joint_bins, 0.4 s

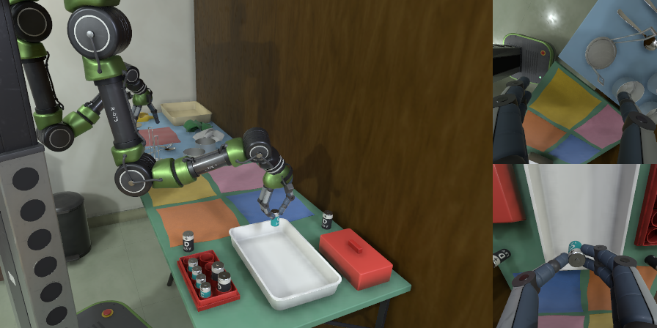R joints 49 2 110 17 -76 155, 398 -542 941, 1 0 -100, -92 40 -1, 16, tips 0 -16 144, 12 17 146, -12 17 146. L joints -6 -2 131 -10 -90 -168, 462 202 1026, 0 0 -100, 98 17 0, 126, tips 0 75 145, 12 -74 147, -12 -74 147. Torso joints 698. Base. Camera -408 -1111 1523, 70 60 -40, 66 -75 3

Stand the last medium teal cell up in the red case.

151 87 168 141 123 109 2 128 128 128 128 128 128 128 128 128 128 128 128 128 128 128 255 128 128 128 128 128 128 128 128 128 128 128 128 128
